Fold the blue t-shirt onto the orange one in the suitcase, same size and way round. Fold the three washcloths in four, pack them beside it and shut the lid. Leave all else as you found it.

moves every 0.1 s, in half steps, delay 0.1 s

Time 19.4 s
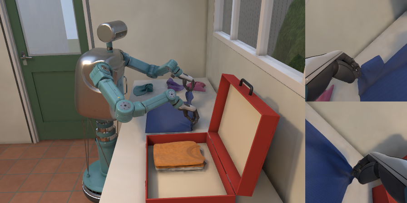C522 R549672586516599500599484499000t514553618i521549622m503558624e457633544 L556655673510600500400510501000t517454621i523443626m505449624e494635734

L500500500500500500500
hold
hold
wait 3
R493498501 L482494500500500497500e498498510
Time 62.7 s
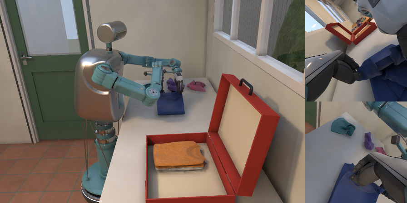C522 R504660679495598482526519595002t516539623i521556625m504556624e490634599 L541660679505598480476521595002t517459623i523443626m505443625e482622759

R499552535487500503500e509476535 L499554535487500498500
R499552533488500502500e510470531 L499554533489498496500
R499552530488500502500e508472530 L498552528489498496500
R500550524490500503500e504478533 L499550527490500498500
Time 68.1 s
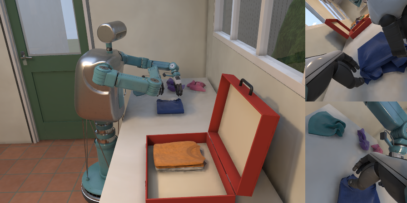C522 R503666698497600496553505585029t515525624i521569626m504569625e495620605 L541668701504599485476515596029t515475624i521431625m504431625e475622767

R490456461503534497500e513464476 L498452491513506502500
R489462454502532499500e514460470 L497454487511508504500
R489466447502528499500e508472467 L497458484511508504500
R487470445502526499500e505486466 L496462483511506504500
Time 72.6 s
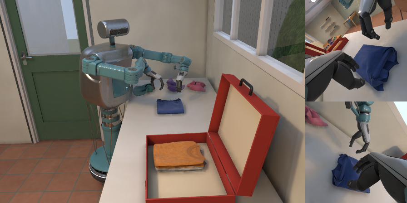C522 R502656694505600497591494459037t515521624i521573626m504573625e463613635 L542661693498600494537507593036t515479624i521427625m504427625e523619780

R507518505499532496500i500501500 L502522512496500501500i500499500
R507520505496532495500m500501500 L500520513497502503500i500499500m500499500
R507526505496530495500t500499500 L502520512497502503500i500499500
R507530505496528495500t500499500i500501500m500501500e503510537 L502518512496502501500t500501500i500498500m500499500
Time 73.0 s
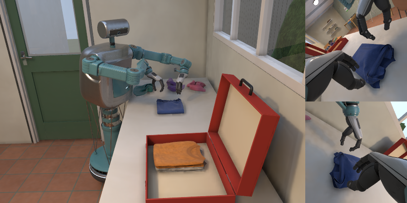C522 R503660695507600494579491439040t515520624i521574626m504574625e464617643 L543666695496600491537510592039t515480624i521426626m504426625e521621782

R505534503497526497500e504502536 L501518510496502501500i500499500
R505536503497524497500t500499500i500501500m500501500e504500533 L502514509496500501500t500502500i500499500m500499500
R505534503497522497500e503506531 L501516507
R505528503497520497500e501508528 L501512507498500501500t500501500
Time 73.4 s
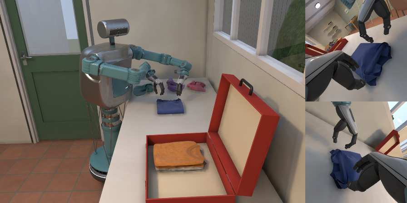C522 R505666696508599491567488427041t515519624i521575626m504575625e465617648 L543669697495599488538513592041t515481624i521425626m504425625e520622784

R501518502e500502516
Re500500506 L501502502
R500500500 L500502500
hold
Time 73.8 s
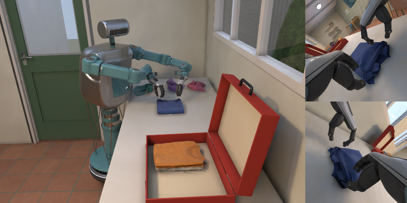C522 R505670696509599489560486421042t515519624i521575626m504576625e465618652 L543670698495599487538514592042t515482624i521425626m504425625e520623784

hold
R500510500 L499510498
R500522500e493522501 L496522498
R500532497e490536501 L496532498
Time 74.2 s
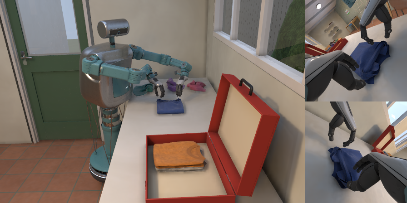C522 R505671696509599489560486422042t515519624i521575626m504576625e464618652 L543671698495599487538514592042t515482624i521425626m504425625e520623784

R500534497e487542500 L497534497
R500536500e485542505 L499536498
R500536500e484540506 L499534498
R500532500e485534505 L500530500
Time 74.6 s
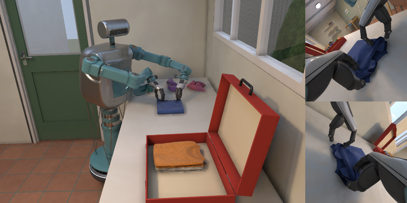C522 R505679696509599489560486422042t515519624i521575626m504576625e461629653 L543679697495599488538514592042t515482624i521425626m504425625e519627783

R500526500e488526505 L500528500
R500516500 L500516500
L498508501
hold
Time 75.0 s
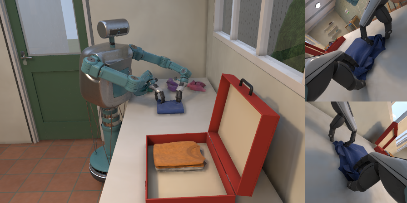C522 R505683696509599489560486421042t515519624i521576626m504576625e460632654 L542683697495599487538514592043t515482624i521425625m504425625e518628782

Rt501498500
Ri499499499m501499500 Lm500499500
hold
Rt501498501
Rt500501501i500497500m500497500 L500508500t501497500i500502500m500502501
R502508499t501503500i500498500m500499500 L499510498t501496500i500503500m500501501
R503510495t501509498i500494499m500496499e494512500 L499510496t501489499i500507499m500503500
R505510493t502517496i500489498m500494498e492516499 L498510494t501482497i500512498m500505499
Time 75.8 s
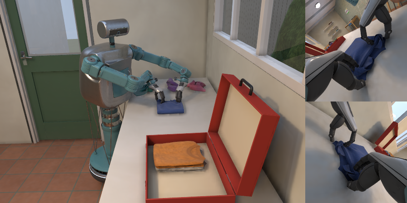C522 R505683696509599489560486422041t515519624i521575625m504575625e460632653 L542683697495599487538514592041t515481624i521425625m504426625e518628782

R505508493t502522494i500485497m500492498e492516499 L498510494t502477494i499516496m500508498
R503506495t501517496i500487498m500493499e494514500 L497508497t501481494i499515496m500507498
R503506495t501511497i500489498m500494499e493514498 L499508498i499513497m500506499
R503506495t500507499i499491498m500494500e493512498 L500508497t500493498m500505500
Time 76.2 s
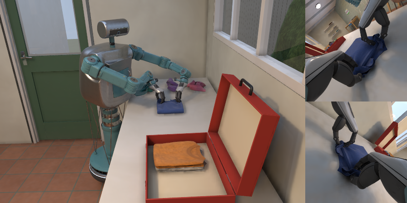C522 R506683694509599489560485422011t517540619i521564623m504567623e458634653 L542683695494599487538514591010t517460620i521437623m504433623e519629781

R502506496t500506499i499491498m500494500e494510500 L499508496t500494499i500509498m500505500
R502508496t500507498i499491498m500495500 L499508496t500493498i500509498m500504500
R503508495t500508498i500490498m500495500 L499508496t500491497i500510498m500505499
R503508495t500509497m500495499 L499508496t500490496i500510497
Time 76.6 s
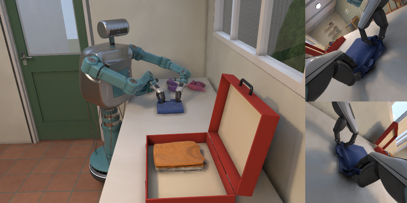C522 R507683693510599489560485422004t517542620i520560623m504562623e457636652 L541683694495599487538514592004t517458620i521441623m504438623e519629781

R503508495t501510497i500490497m500494499 L499508496t500489496i500510497m500505499
R505508493t501511496i499490497 L499510496t500488496i500511497
R505508493t501512496i499490497m500494499 L498510494
Rt501513495i499489496 Lt500487495m500504499
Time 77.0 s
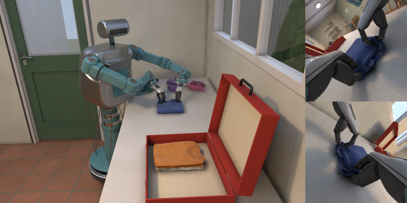C522 R508683693509599489560485422003t517542621i521558624m504560624e457636652 L541683693495599487538514592003t518459621i521442624m504441623e519629780

R503510495m501494498 L497510497t500486495i499512496m500504499
Rt501514495i500488496 Lm500504499
Lm500504499
Rm500494498 Lt500485494m500505499
Rt501515494 Lt500484494
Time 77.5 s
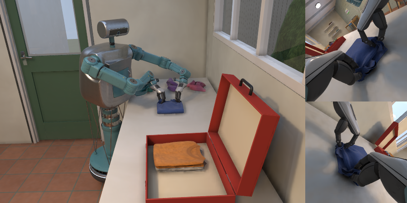C522 R508683692509599489560485422002t517541622i521557624m504558625e457636652 L541683693495599487538514592002t518459622i521443624m504443624e519629780

Rm500493498 Li499513495
Ri499488496
R500510497
Lt500483493m500505498
Rt501516493i499487495
Li499514495
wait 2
R499504493 L500506497m501505498
R498496488 L501498492
R500486484m500493497 L501488486
